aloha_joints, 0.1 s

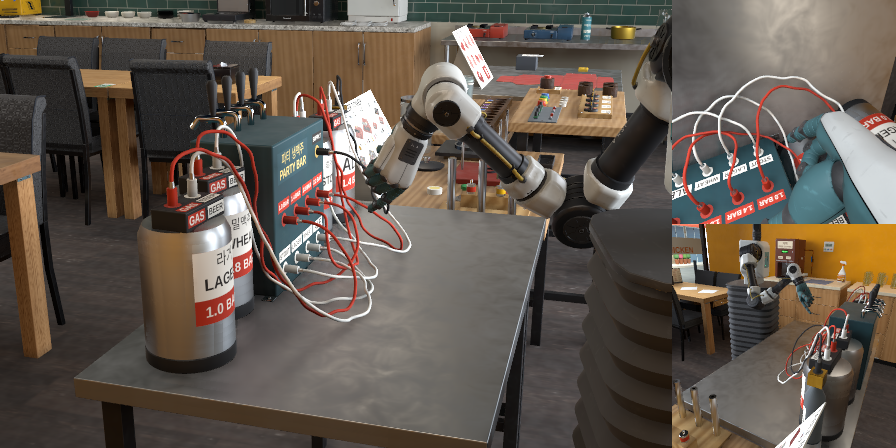R joints 17 26 121 14 -104 -105, 476 -412 249, 58 -69 -43, 10 59 -80, 69, tips 15 -11 123, 15 103 124, 7 44 74, -10 40 66, -21 39 60. Torso joints 360. Base. Camera 387 1082 630, 10 -95 -30, -99 -11 0
[0.305, 0.453, 2.106, 0.242, -1.810, -1.834, 0.72, 0.015, -0.011, 0.123, 0.015, 0.103, 0.124, 0.007, 0.044, 0.074, -0.010, 0.040, 0.066, -0.021, 0.039, 0.060, 0.360, 0.000, 0.000, 0.000]

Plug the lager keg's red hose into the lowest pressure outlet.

[0.272, 0.492, 2.174, 0.269, -1.844, -1.795, 0.74, 0.015, -0.012, 0.123, 0.015, 0.106, 0.124, 0.007, 0.044, 0.074, -0.010, 0.041, 0.066, -0.021, 0.040, 0.059, 0.360, 0.000, 0.000, 0.000]
